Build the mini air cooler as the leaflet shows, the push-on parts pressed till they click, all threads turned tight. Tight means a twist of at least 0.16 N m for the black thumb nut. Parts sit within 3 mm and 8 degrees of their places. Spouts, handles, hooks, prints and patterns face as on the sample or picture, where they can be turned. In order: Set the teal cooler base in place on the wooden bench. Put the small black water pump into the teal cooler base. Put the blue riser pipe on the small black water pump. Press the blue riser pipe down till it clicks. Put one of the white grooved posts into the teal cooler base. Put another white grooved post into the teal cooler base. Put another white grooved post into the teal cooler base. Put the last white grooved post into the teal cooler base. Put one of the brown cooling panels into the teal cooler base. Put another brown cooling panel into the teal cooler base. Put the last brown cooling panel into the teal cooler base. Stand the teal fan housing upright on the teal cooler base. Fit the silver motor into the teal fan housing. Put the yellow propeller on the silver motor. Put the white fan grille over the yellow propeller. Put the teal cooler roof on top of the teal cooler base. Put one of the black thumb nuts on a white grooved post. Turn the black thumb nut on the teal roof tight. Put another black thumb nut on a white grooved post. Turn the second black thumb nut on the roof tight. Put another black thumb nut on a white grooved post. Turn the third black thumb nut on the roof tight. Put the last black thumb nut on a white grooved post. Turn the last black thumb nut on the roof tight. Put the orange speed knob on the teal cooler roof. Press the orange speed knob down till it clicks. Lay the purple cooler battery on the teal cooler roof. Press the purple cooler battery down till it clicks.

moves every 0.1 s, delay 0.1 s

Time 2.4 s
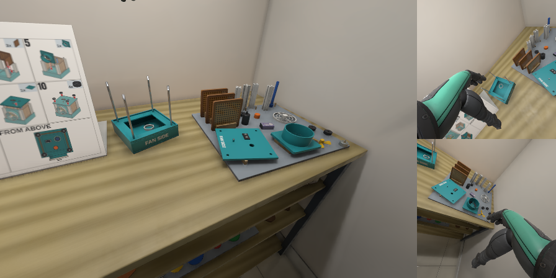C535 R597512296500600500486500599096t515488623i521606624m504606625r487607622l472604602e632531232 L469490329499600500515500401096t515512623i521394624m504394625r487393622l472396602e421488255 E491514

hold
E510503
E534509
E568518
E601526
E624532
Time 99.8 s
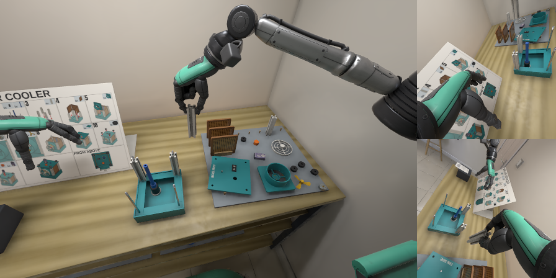C545 R490564341499600501400499509006t516532624i515562625m507544565r490543557l479541552e589535308 L396590326513599489441499420096t515512623i521394624m504394625r487393622l472396602e380556232 E486541

R461503458499492501500e476499510
R461503458499491501500
R461502457500491501500
R461503458500492501500
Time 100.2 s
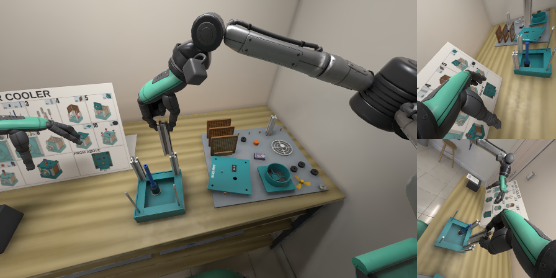C545 R474565324499600500400499498006t516532624i515562625m507544565r490542558l479541552e580534312 L396590326513599489441499420096t515512623i521394624m504394625r487393622l472396602e380556232 E486541

R461503459500492500500
R463505461500493500500e465497506
R470508467500494501500e471498504
R477511475500495501500t501506498i501494498m500500501l500499501
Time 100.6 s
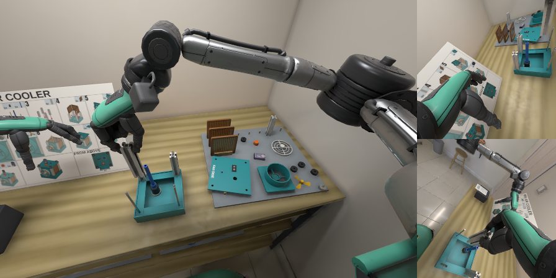C545 R459567308499600500401499486006t516532624i515562625m507544565r490542558l479541552e566534316 L396590326513599489441499420096t515512623i521394624m504394625r487393622l472396602e380556232 E486541

R487512485t501507498i501493498
R494509493t501505499i501495499
R499506498
R500502499500499501500
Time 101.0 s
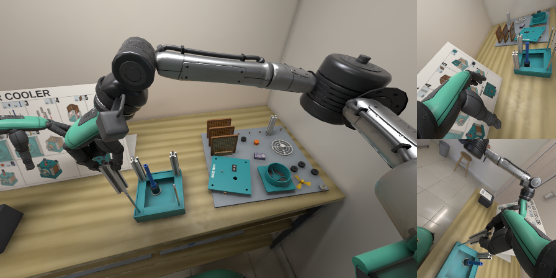C545 R452571300498600500402498482005t516533624i515562625m507544565r490542558l478540553e559534316 L396589326513599489441499420096t515512623i521394624m504394625r487393622l472396602e380556232 E486541

Rt500505499
hold
hold
R501501500500500499500
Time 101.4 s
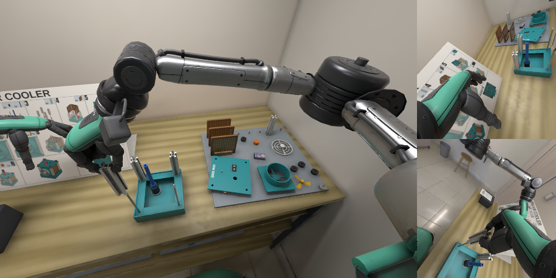C545 R452572300497600501402498481005t516532624i516562625m507544566r490542558l478540553e559535316 L396590326513599489441499420096t515512623i521394624m504394625r487393622l472396602e380556232 E486541

R501501500501500498500
R501501500
hold
hold
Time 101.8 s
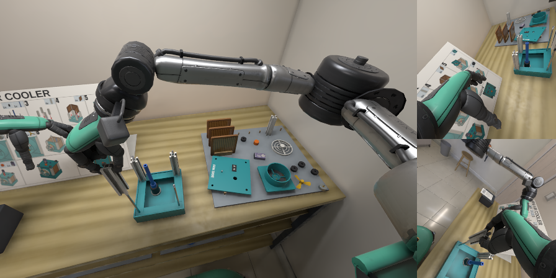C545 R452572300499600501402499481005t516532624i516562625m507544566r490542558l478540553e559535316 L396590326513599489441499420096t515512623i521394624m504394625r487393622l472396602e380556232 E486541

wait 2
R500500500
R500501500
R500503500
R500504500500500499500
R500504500
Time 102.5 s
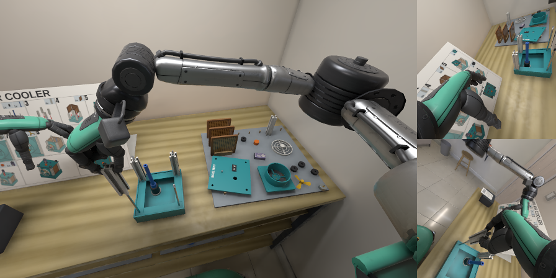C545 R452573300499600501402500481005t516532624i516562625m507544566r490542558l478540553e559535316 L396590326513599489441499420096t515512623i521394624m504394625r487393622l472396602e380556232 E486541

R500503500
R500502499
hold
hold
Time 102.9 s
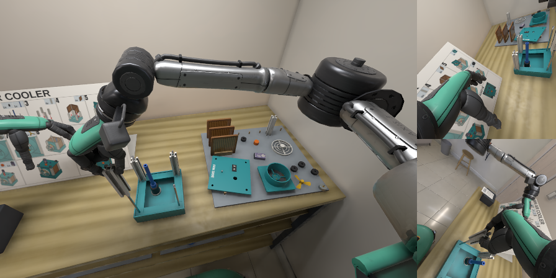C545 R452574300500600501402500481005t516532624i516562625m507544566r490542558l478540553e559535316 L396590326513599489441499420096t515512623i521394624m504394625r487393622l472396602e380556232 E486541

R500500500
hold
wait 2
R501502500
R501506500
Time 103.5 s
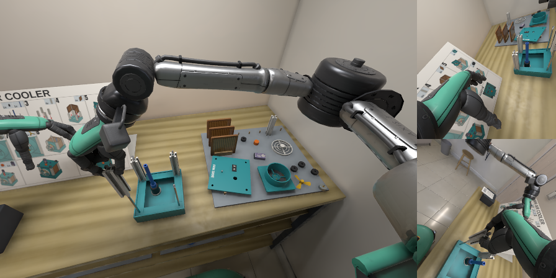C545 R452575300500600501402500481005t516532624i516562625m507544566r490542558l478540553e559536316 L396590326513599489441499420096t515512623i521394624m504394625r487393622l472396602e380556232 E486541

R501514500
R500520500
R500526500
R500529500
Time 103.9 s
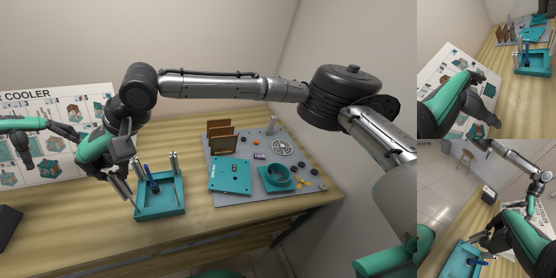C545 R452581300500600501402500481005t516532624i516562625m507544566r490542558l478540553e559538316 L396590326513599489441499420096t515512623i521394624m504394625r487393622l472396602e380556232 E486541

R500531500e502511499
R501531500
R501529500
R500528500
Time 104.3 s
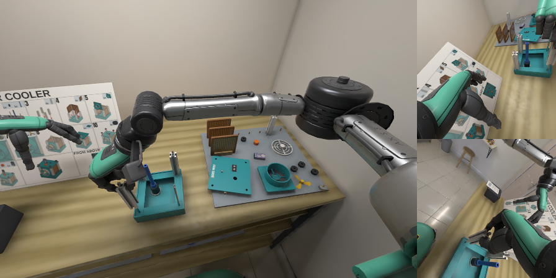C545 R453593300500600501402500481005t516532624i516562625m507544566r490542558l478540553e559543316 L396590326513599489441499420096t515512623i521394624m504394625r487393622l472396602e380556232 E486541

R500524500
R500520500
R500514500
R500509500
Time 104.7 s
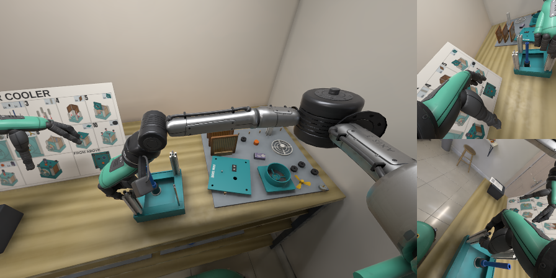C545 R453603300500600501402500481005t516532624i516562625m507544566r490542558l478540553e560548315 L396590326513599489441499420096t515512623i521394624m504394625r487393622l472396602e380556232 E486541

R500504500
R500503500
hold
Ri501494498
Rt501507498i501493498
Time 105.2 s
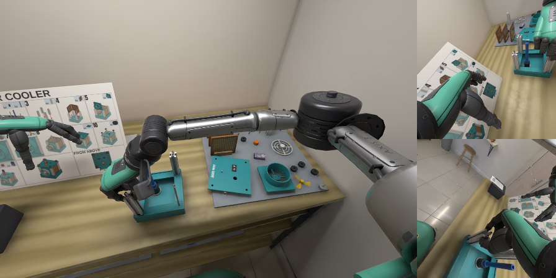C545 R452604300500600501402500481005t516532624i516561625m507544566r490542558l478540553e559549315 L396590326513599489441499420096t515512623i521394624m504394625r487393622l472396602e380556232 E486541

Rt501508497i501492497m500501499r499501499l500501499
Rt501510497i501491497m500501498r499501498
Rt500505499i500496499m500500499r500500499
Rt500500501i500500501m500499501r501499501l500499501
Rt500499500i500501500
Rt500498500i500502500
Rt500498500i500503500
Rt500497500i500503500
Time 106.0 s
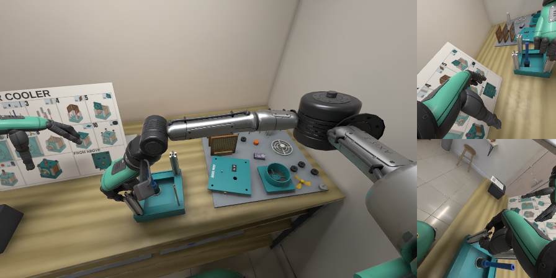C545 R453604300500600501402500481008t516531624i516563625m507544565r491541558l478540553e559549315 L396590326513599489441499420096t515512623i521394624m504394625r487393622l472396602e380556232 E486541

Rt500493500i500507500m500500502r500500502l501500502
Rl501498503
Rm499500506l501498503
Rt499498500i499501500m499500506r499500502l501499503
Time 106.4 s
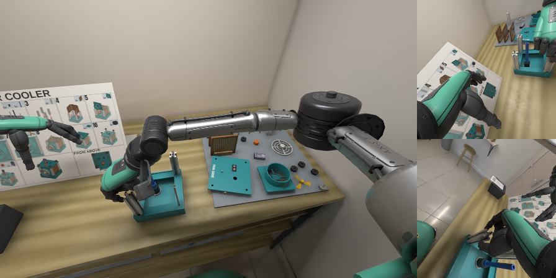C545 R453605300500600501402500481016t516525625i516569625m507544567r491541560l479539555e559550315 L396590326513599489441499420096t515512623i521394624m504394625r487393622l472396602e380556232 E486541

R500498500m500500505
R500495500m500500502r500500502
R501487500m500500502r500500502l500500501
R501478500r500500502l500500501
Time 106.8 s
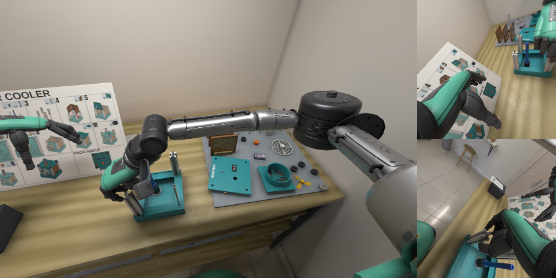C545 R453604300500600501402500481019t515523625i515571625m506544573r490541563l479538558e559549315 L396590326513599489441499420096t515512623i521394624m504394625r487393622l472396602e380556232 E486541

R501468501t500498500i500502500r500500502
R502462502500501500500l500501501e502479503
R506461508500503500500r500499501
R513468515501507499500r500499501
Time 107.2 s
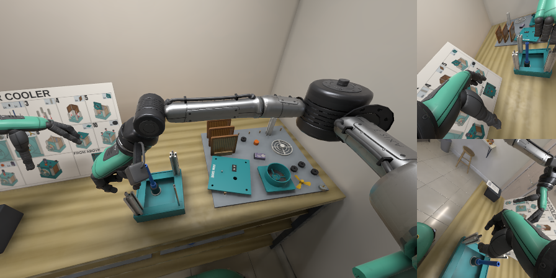C545 R453591301500600502402500482021t515522625i515572625m506544574r490541565l479539559e560544316 L396590326513599489441499420096t515512623i521394624m504394625r487393622l472396602e380556232 E486541

R521480525502511498500r500499501
R528493534502514498500
R533502540502516498500
R535506543503517497500
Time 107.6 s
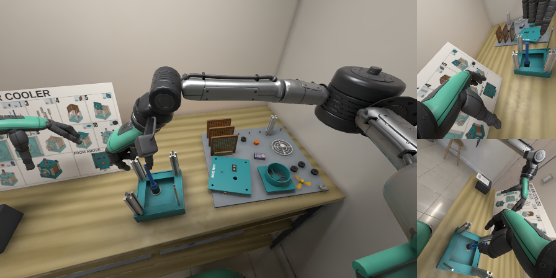C545 R462584312502600504400502498022t515521624i515572625m506544574r490540566l479539559e568538315 L396590326513599489441499420096t515512623i521394624m504394625r487393622l472396602e380556232 E486541

R536507542503518497500e527495493
R535506543503518497500e526495492
R536506543503518497500e523496492
R536506543503518497500
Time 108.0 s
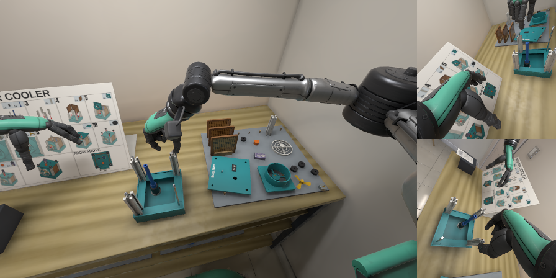C545 R476587330507600506403506522022t515521625i515572625m506544574r490540566l479539559e580538313 L396590326513599489441499420096t515512623i521394624m504394625r487393622l472396602e380557232 E486541

R536508543503518497500
R535507544504518497500
R535506543504518497500
R536506542503518497500
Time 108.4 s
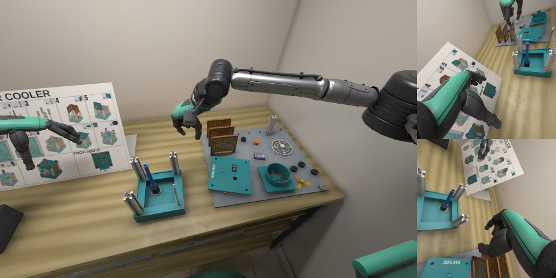C545 R489589345512599508410507543022t515521625i515572625m506544574r490540566l479539559e587537309 L396590326513599489441499420096t515512623i521394624m504394625r487393622l472396602e380556232 E486541

R538506540503518497500e511499494
R541507537503518497500e511497494
R544506532504518497500
R547507528503518497500
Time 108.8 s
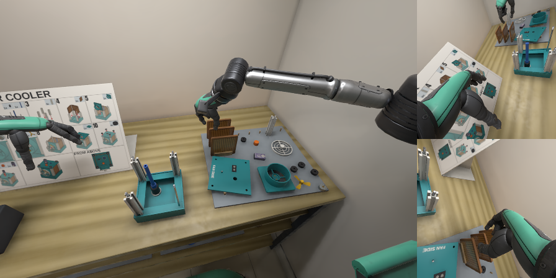C545 R507592363518598508426508567022t515521625i515572625m506544574r490540566l479539559e592537307 L396590326513599489441499420096t515512623i521394624m504394625r487393622l472396602e380556232 E486541

R549506526503518497500
R550506525503518497500
R550507524504518497500
R550506524504518497500e512499491
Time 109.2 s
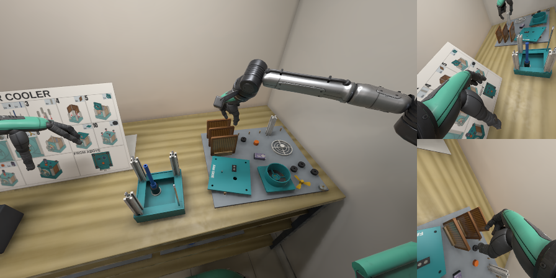C545 R527595373524597507446508584022t515521625i515572625m506544574r490540566l479539559e598538303 L396590326513599489441499420096t515512623i521394624m504394625r487393622l472396602e380556232 E486541

R550506524503518497500e509499493
R550506524503518497500e507499495
R550507524503518497500e505501496
R551506525503518497500e504502496
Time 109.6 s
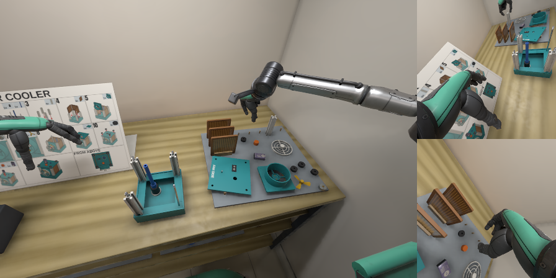C545 R544597382528596504466506594022t515521625i515572625m506544574r490540566l479539559e602538300 L396590326513599489441499420096t515512623i521394624m504394625r487393622l472396602e380556232 E486541

R550507524503517497500e501502499
R549509523503517497500
R543511520503515497500
R534512517503512498500
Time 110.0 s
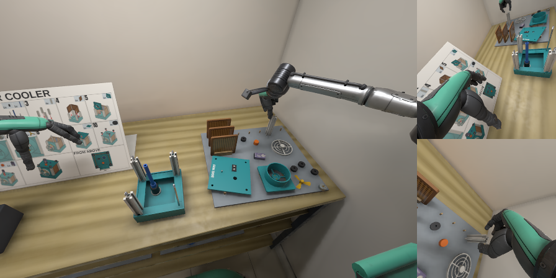C545 R567600393533594500492502600022t515521625i515572625m506544574r490540566l479539559e603539300 L396590326513599489441499420096t515512623i521394624m504394625r487393622l472396602e380556232 E486541

R522514511502508499500
R512512506501505499500
R505508502
hold
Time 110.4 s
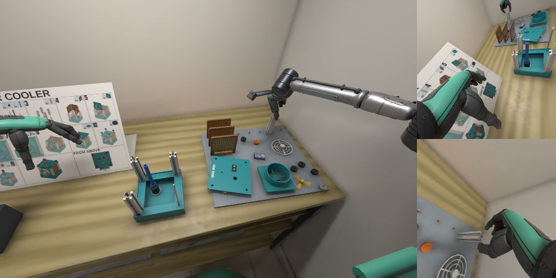C545 R576606396534594498503501600022t515521625i515572625m506544574r490540566l479539559e601541300 L396590326513599489441499420096t515512623i521394624m504394625r487393622l472396602e380556232 E486541

R500500500
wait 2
R500501499
R500503499
R500507499
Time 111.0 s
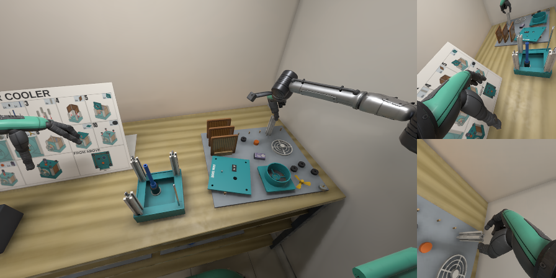C545 R576606396535594499503500600022t515521625i515572625m506544574r490540566l479539559e601542301 L396590326513599489441499420096t515512623i521394624m504394625r487393622l472396602e380556232 E486541

R499509500500499500500
R499510499
R500509499
R500507500
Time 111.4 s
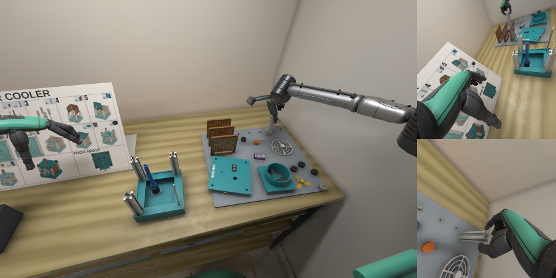C545 R575610396535594499502500600022t515521625i515572625m506544574r490540566l479539559e601543301 L396590326513599489441499420096t515512623i521394624m504394625r487393622l472396602e380556232 E486541

R500504500
hold
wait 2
Rt500506500i500495500
hold
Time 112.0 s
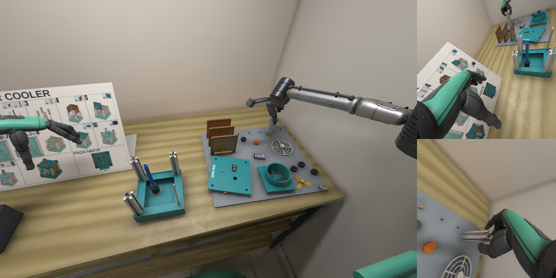C545 R575611396535594499502500600022t515521625i515572625m506544574r490540566l479539559e600544301 L396590326513599489441499420096t515512623i521394624m504394625r487393622l472396602e380556232 E486541

Rt500505500i500495500
Rt500505500i500495500
Rt500504500i500495500
Rt500504500i500495500
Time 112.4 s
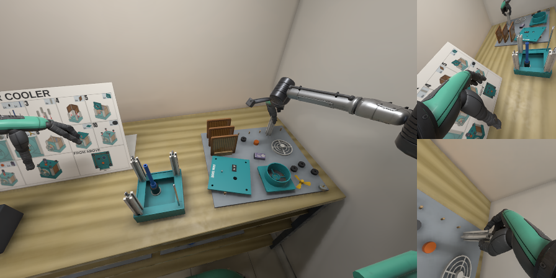C545 R575611396535594499502500600012t515528625i515567625m506544574r490540566l479539559e600544301 L396590326513599489441499420096t515512623i521394624m504394625r487393622l472396602e380556232 E486541

Rt500504500i500495500
Rt500505500i501494500
Rt500502499i500497499
Rt501507498i501493498m500500498r500500499l500500499
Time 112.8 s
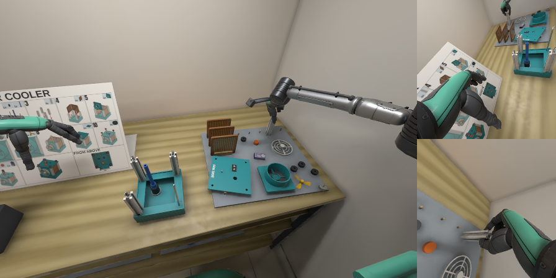C545 R575611396535594499502500600007t515531625i515562626m506544574r490540566l479539559e600544301 L396590326513599489441499420096t515512623i521394624m504394625r487393622l472396602e380556232 E486541

Rt501511496i501490496m500500497r500500497l500500497
Rt501512496i502489496m500500497l501500497
R500496500t501507498i501494498m500500497r500500497
R500491500t501505499i501496499m500500497r500500497l501501498
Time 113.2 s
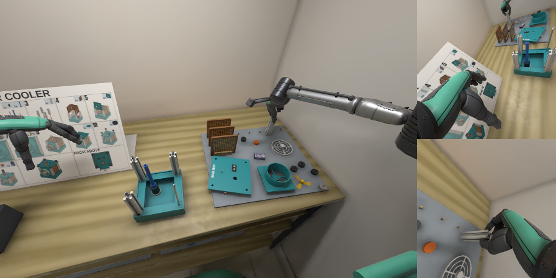C545 R575611396535594499502500600005t515533624i516561625m506544572r490540563l479539557e600544301 L396590326513599489441499420096t515512623i521394624m504394625r487393622l472396602e380556232 E486541

R500485500m500500497l500500498
R501484500t500505499m500500497r500501498l500500498
R500487500m500500497l500501498
R500493499
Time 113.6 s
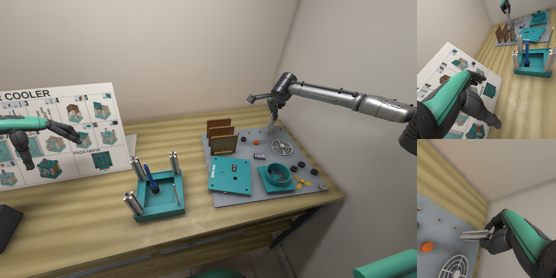C545 R576607396535594499502500600006t515532624i516561625m506544568r490540560l479540555e601542300 L396590326513599489441499420096t515512623i521394624m504394625r487393622l472396602e380556232 E486541

Rr499501499
hold
hold
R496497497e500495500
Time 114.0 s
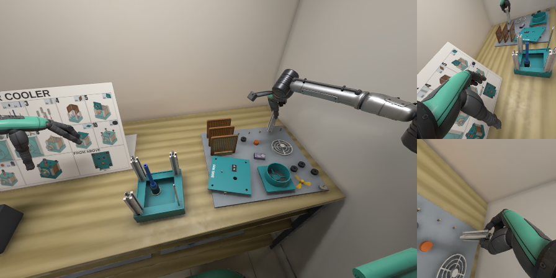C545 R576605396535594499502500600006t515532624i516561625m507544566r490541559l479541553e602542300 L396590326513599489441499420096t515512623i521394624m504394625r487393622l472396602e380556232 E486541

R491494492
R482488484501499500500
R475485475
R468480468500498500500
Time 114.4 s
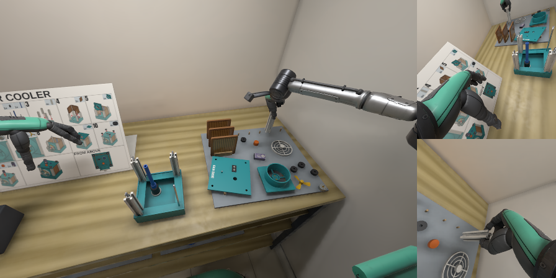C545 R571603392535594500501500600006t515532624i516561625m507544566r490541559l479541553e603540300 L396590326513599489441499420096t515512623i521394624m504394625r487393622l472396602e380557232 E486541

R463477464t501507498i500494498
R461476463499498500500t502508498i501492498m500500499r500501498l500500499
R460475462499498500500t501509497i501491497m500501498e500491501
R460476462499497500500t501510497i501490497m500501498r500501498l500501498e496491504
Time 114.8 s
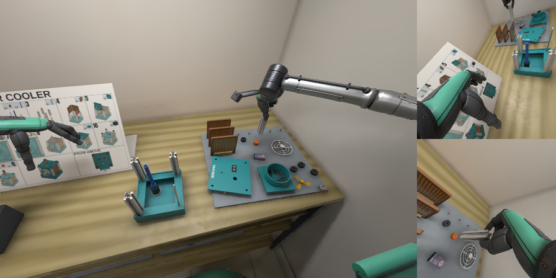C545 R558595380535594501499499600005t515532624i515561625m507544566r490542559l479541553e605539298 L396590326513599489441499420096t515512623i521394624m504394625r487393622l472396602e380557232 E486541

R460476462t501512496i502489496m500501498e492492507
R460475462500498500500i502489496r500501499e489492509
R460476461500498500500m500500499
R459477461499497500500
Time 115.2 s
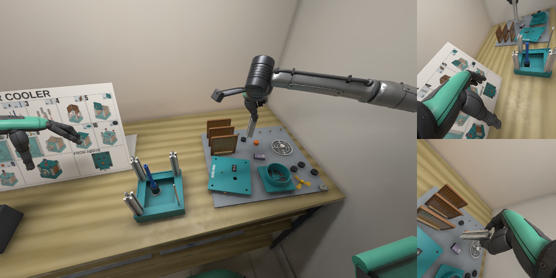C545 R543585365534594502496499600005t516533624i516561625m507545563r490543557l478542551e603535299 L396590326513599489441499420096t515512623i521394624m504394625r487393622l472396602e380556232 E486541

R459478462r500500499
R458482461499498500500
R458486460499498500500e470493518
R457489459500497500500e467491518
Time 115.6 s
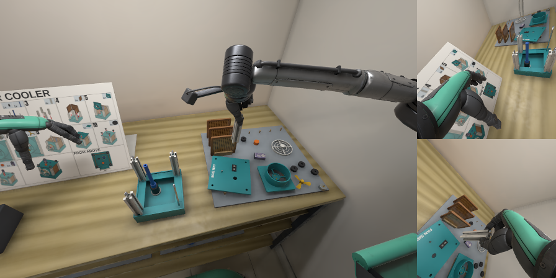C545 R524576347534594504492499600005t516533624i516561625m507545563r490543556l478542551e596532305 L396589326513599489441499420096t515512623i521394624m504394625r487393622l472396602e380556232 E486541

R457491459500497500500e462480516
R457492458499497500500e459471514
R457491458499498500500e454461510 Le501502500
R457493458499498500500e449460505
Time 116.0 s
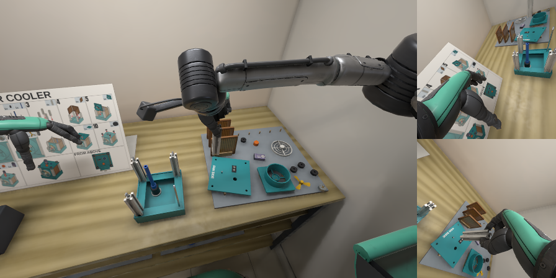C545 R507573331534594505488499599005t516533624i516561625m507545563r490543556l478542551e581525311 L396590326513599489441499420096t515512623i521394624m504394625r487393622l472396602e380556232 E486541

R457489460500498500500e447454498
R458493460500497500500e447457492
R460495461e448459486 Le499497499
R466499467499498500500e455465483
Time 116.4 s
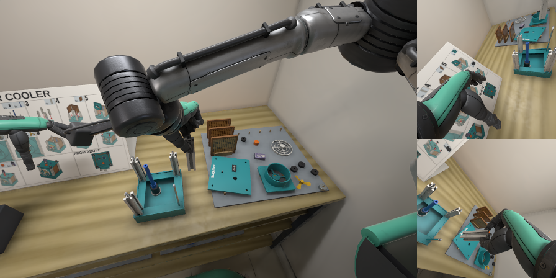C545 R490570315534594507485498599005t516533624i516561625m507545563r490543556l478542551e561508311 L396590326513599489441499420096t515512623i521394624m504394625r487393622l472396602e381557232 E486541

R474504475e465478486
R485508485499499501500e479493493
R493508493t500509497i501490497
R498505498t500505499i501494499
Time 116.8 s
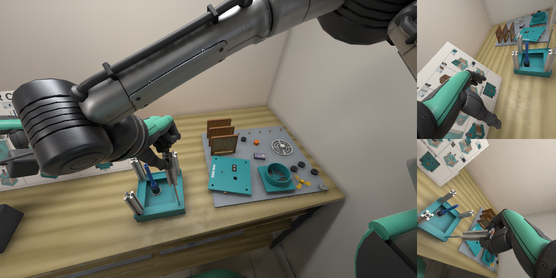C545 R481571306534594507484499599005t516533624i516561625m507545563r490543556l478542551e546499306 L396590326513599489441499420096t515512623i521394624m504394625r487393622l472396602e381556232 E486541

Rt500504499i500496499m500500501r500500501l500500501
Rm500499502r500499502l501499502
hold
hold
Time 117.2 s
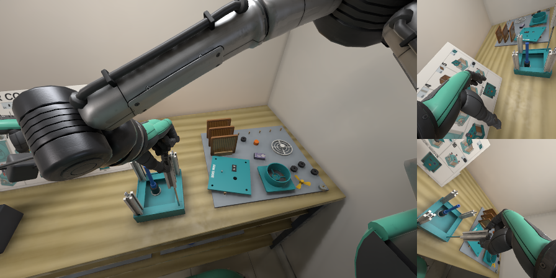C545 R481572306534594507484499599006t515532624i515561625m507544564r490542557l478541552e544499306 L396590326513599489441499420096t515512623i521394624m504394625r487393622l472396602e380556232 E486541

R501500500
R501500500500499500500
R501501501500498500500
R501501501
R501502500500498499500
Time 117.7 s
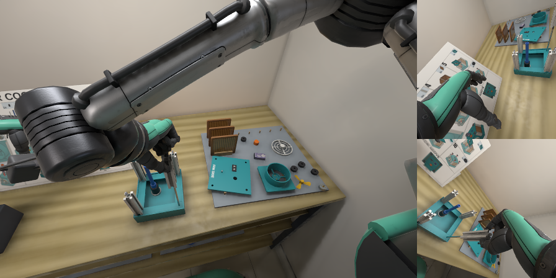C545 R481573306533594507483499599005t515532624i515561625m507544565r490542558l479541553e545499306 L396590326513599489441499420096t515512623i521394624m504394625r487393622l472396602e380556232 E486541

R501503500
R500504500501498500500
R500503500
R500502500
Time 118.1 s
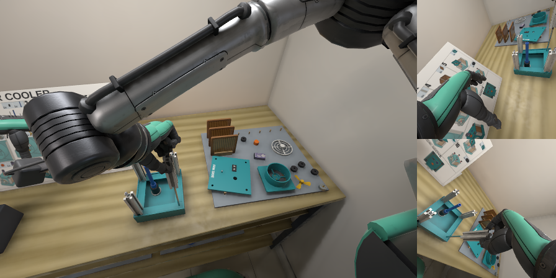C545 R481574306534594508480499598005t515532624i515561625m507544565r490542558l479541553e545500307 L396590326513599489441499420096t515512623i521394624m504394625r487393622l472396602e380556232 E486541

hold
R500501500
hold
hold
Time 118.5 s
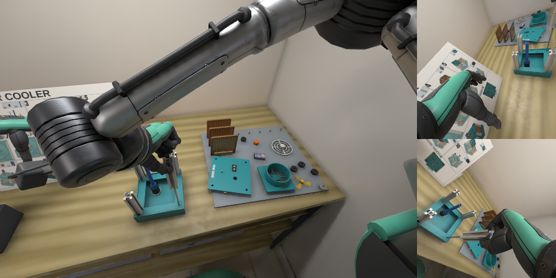C545 R481575306534594509480498598005t515532624i515561625m507544565r490542558l479541553e545500307 L396590326513599489441499420096t515512623i521394624m504394625r487393622l472396602e380556232 E486541

hold
R501502500
R501506500
R500514500
R500520499
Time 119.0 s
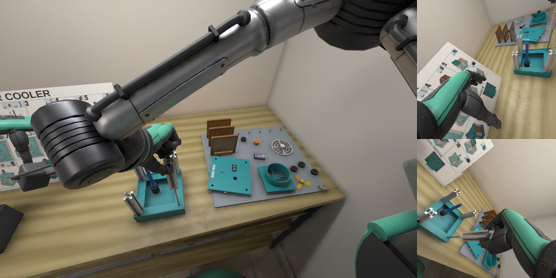C545 R481576306534594509480498598005t515532624i515561625m507544565r490542558l479541553e545500307 L396590326513599489441499420096t515512623i521394624m504394625r487393622l472396602e380556232 E486541

R500526500
R500529500
R500531500
R500531500e489513503
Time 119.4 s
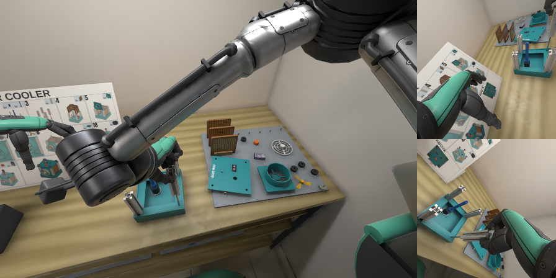C545 R481584306534594509480498598005t515532624i515561625m507544565r490542558l479541553e542505309 L396590326513599489441499420096t515512623i521394624m504394625r487393622l472396602e380556232 E486541

R500529500e489512502
R500528499e488512501
R500524500
R500519500
